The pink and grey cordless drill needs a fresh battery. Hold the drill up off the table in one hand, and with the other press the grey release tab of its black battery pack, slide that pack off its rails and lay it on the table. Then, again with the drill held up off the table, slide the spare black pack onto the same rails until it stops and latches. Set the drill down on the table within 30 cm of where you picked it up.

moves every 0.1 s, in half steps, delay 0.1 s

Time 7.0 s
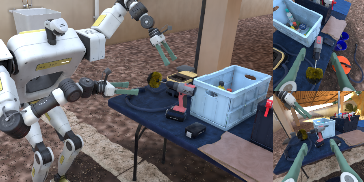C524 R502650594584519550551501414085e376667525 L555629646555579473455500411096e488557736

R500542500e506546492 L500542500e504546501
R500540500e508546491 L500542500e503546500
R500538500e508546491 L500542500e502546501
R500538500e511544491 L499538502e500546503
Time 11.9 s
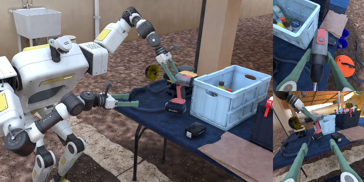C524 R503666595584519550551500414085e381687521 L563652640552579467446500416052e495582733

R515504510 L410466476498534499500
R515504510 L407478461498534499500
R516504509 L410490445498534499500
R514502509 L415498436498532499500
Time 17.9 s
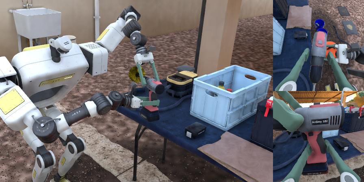C524 R534674612584521549552491415043e404682540 L527651616530578445413499452076e493580733

L499502502
hold
L496496505
L494486510
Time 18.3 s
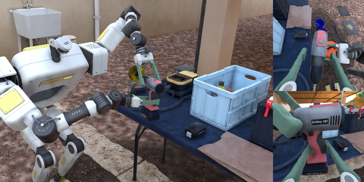C524 R533673612584521549552490415043e404681540 L527651617530578445413499452090e493580733

L488472521
L481458531
R497492500 L482448534498500499500
R496490499 L486448535494502500500
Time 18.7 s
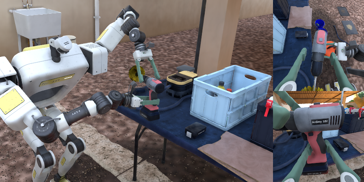C524 R534673612584521549552491415043e404681540 L524646621530578445413499452090e490581738

R495488496 L500454531487506502500
R494484495503498503500 L515460529479508506500
R492482494505498504500 L526468522472510508500
R491480492 L531470519468514507500
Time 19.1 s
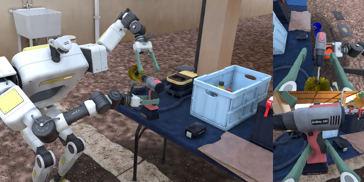C524 R533671611584521550553491415043e404681539 L524636627526573437411493455090e490589750

R489480491504498501500 L535472517468514507509
R488474490505498504500 L535474517466514506500
R488474490505498504500 L532474514466514506500
R489474491503498503500 L531474516466514506500
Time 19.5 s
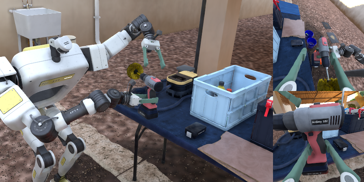C524 R531668609583522551554493416043e403679537 L532630631515556419408479468090e499616761

R488482490503498503500 L530474515468514504500
R489476488506498502500 L528476510469514503500
R488476490 L528478510469516503517e539622454
R486474488505498504500 L527478512467516501500e528600458
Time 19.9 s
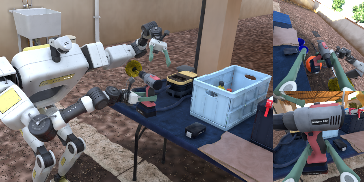C524 R529665606582522553555495417043e402676535 L539624634503534406406470486096e510647757

R485474487505498504500 L528478513469516500500e517584462
R484472484505498504500 L525478511467516499500e513568466
R484470484505496504500 L522478508467518499508e506556471
R484468484506496505500 L519482505469520497500
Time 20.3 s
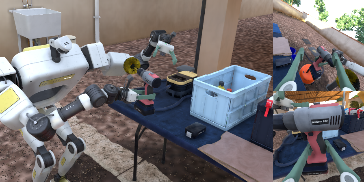C524 R526660603581523555557498418043e401674532 L545620636491511401405468506107e514666749

R482466485506498505500 L514486502470520493510
R480466480505498504500 L510490495471522491500
R477460478505496504500 L502494488474524491500
R475456474508496506500 L491504479479526488500
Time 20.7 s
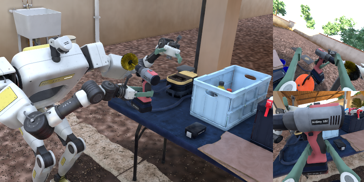C524 R523655600578524557559501419043e400670529 L549617637475489404407476527124e516673743

R474454475508496506500 L481514473486528486500
R477458475506496505500 L470520467494526485500
R478458479506496505500 L464524465500524484500
R480464480506496505500 L459530462507522485500
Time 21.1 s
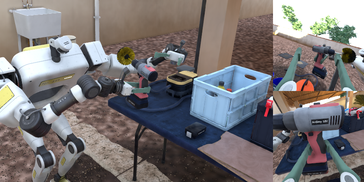C524 R518646594576524561561507421043e398664526 L545620631454483413413489548124e520669737

R481464482505496504500 L455532460513520488500
R481468482505498504500 L452536457516518487500e522462461
R483466483505498504500 L449540455520518488500e523462454
R482470485505498504500 L443542452523518488500e523458451
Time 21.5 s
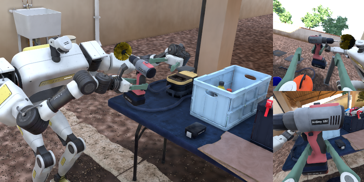C524 R514640590573525563563510423043e396659523 L536627622440494420421494561124e525660731

R483470483505498504500 L439544451527518489500
R482468485506496505500 L435546447530518489500
R484472484506498505500 L436546449532518490500e512448445
R488474487505498504500 L441544452531516492500e510448451
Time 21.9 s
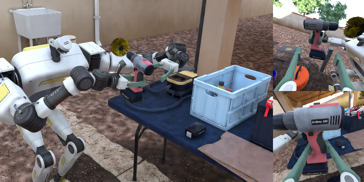C524 R510635587571525566565514425043e395655521 L524637611429513430429487569124e529652719

R489478491503498503500 L453534466525510495500e507460467
R491482495 L467522477517506496500e504470480
R496490499 L484510491510502498500
L494504498
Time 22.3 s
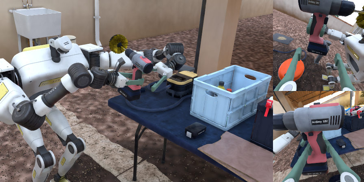C524 R508631584570525567565516426043e394652521 L514644603424528441435476572124e531643711

R497494500503500503500 L500502500500500500500
hold
hold
hold
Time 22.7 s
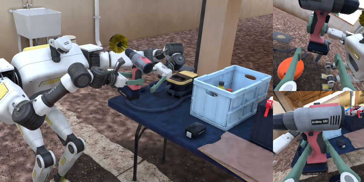C524 R508631584569526567565517426043e394652520 L513645602424529441435475572124e531642710

L499498502
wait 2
L487502494
L476506485501500498500
L464510477
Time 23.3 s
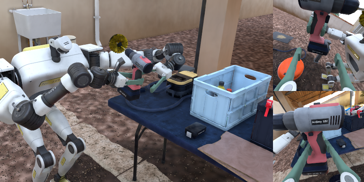C524 R508631584569526567565517426043e394652520 L513645602424529441435476572124e531643710

L456512471
L459512474502500501500
L467510480
L474508484
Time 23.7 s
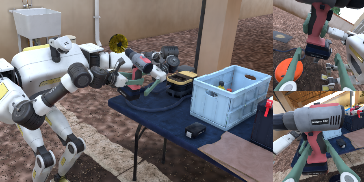C524 R508631584569526567565517426043e394652520 L505648596424530442435475572124e531648708

L478506486
L481504489
L483506489
L486504491
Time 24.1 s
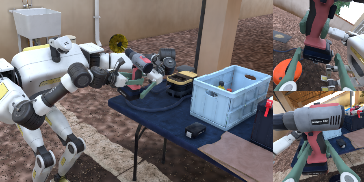C524 R508631584569526567565517426043e394652520 L500649593424530442435475572124e531650707

L490502494
hold
hold
L499498502500502500471
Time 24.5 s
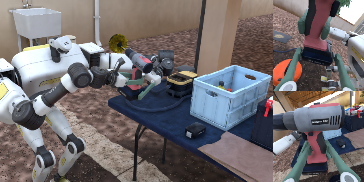C524 R508631584569526567565517426043e394652520 L498650591424530442435475572124e531652706

hold
hold
hold
hold
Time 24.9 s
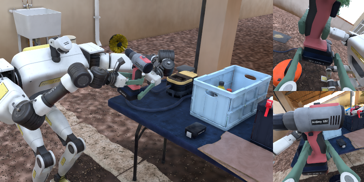C524 R508631584569526567565517426043e394652520 L498650591424530442436474572116e532651705

hold
hold
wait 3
L496504502
L495510503
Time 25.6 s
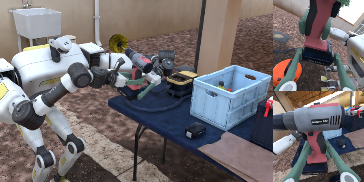C524 R508631584569526567565517426043e394652521 L498650591424530443436474572115e532651705

L495518503
L493526505
L490534505
L489540507
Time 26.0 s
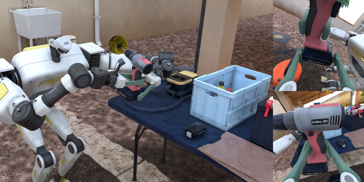C524 R508633585569527567566516426043e394653521 L498652591424529442436475572115e531653707

L489544507503500497500
L489542507
L495516503
L499510502
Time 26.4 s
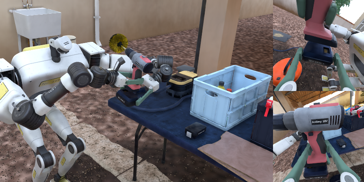C524 R508631584569526567565518426043e394652521 L496660592424530442435475572115e531656709

L499504502
hold
hold
hold
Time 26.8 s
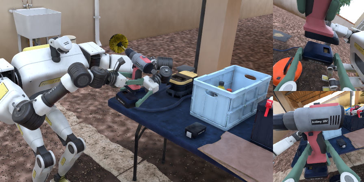C524 R508631584569526567565517426043e394652521 L496662592424530442435475572115e531657709

R497496500503500500500 L514494499503496500500
R498496499504502501500 L535492498506488500500
R497498497506504502500 L562490498508480499500
R497498497507504501500 L585486496510472498500
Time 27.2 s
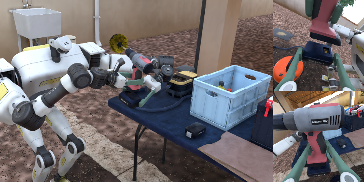C524 R508631584570525567564519426043e394653520 L502661592428532439431473567115e531656710

R495500496507506501500 L599486494511468496500
R495498496509506502500 L600488496512466495500
R497498495509506502500 L601490499512464495500
R495498496510504501500e497528503 L599492500512464495500
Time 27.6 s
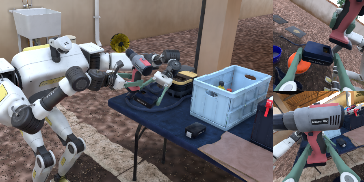C524 R508632583573522565561524424043e393657520 L523659591445540427417470546115e531651712

R495500496510506501500 L595494502511464493500
R497502495509506502500 L594496503511464493500
R497500495507506501500 L590498508509464492500
R495498496509506502500 L586500510511464491500
